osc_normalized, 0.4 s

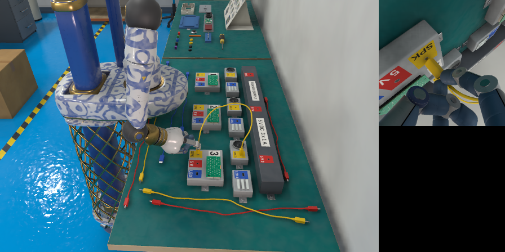R 274 -250 71, 70 41 -59, 42 43 80, 13, tips 0 28 102, 7 2 144, -7 2 144. Base. Camera 311 -1061 780, -6 79 -61, 100 6 -2

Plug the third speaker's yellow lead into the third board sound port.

[-0.006, -0.002, -0.020, 0.000, 0.000, 0.000, 0.80, 0.000, 0.000, -0.006, -0.008, 0.001, 0.003, 0.000, 0.000, 0.000, 0.000, 0.000, 0.000]
